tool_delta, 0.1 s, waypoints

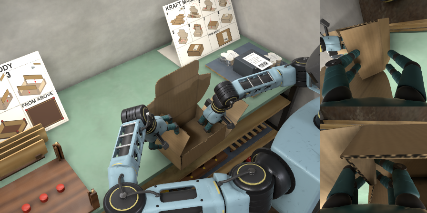R 186 984 933, -18 96 22, -77 0 -64, 0, tips 19 -7 131, 19 8 130, -19 5 131, -19 -9 131. L 15 878 788, 39 82 43, -74 55 -38, 60, tips 19 38 131, 19 -38 131, -19 -39 131, -19 38 131. Base. Camera 1808, 0 69 73, 100 0 0

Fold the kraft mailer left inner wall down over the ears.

R502500505500501500500t500508497i500487493m500489494r500514494 L501495519479507498501t500501500i500499500m500494500r500501500 B501501499
